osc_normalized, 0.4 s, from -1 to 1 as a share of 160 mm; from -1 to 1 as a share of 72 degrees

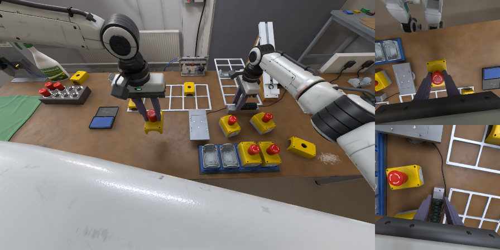R 621 -139 53, 1 0 -100, 97 26 1, 40. L 378 199 173, -1 0 -100, -25 97 0, 35. Base. Head 13 57. Camera 138 15 545, 53 12 -84, 22 -98 0

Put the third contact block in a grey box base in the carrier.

[0.001, 0.000, 0.069, 0.000, 0.000, 0.000, 0.60, 0.000, 0.000, 0.000, 0.000, 0.000, 0.000, 0.61, 0.000, 0.000, 0.000, 0.000, 0.000]
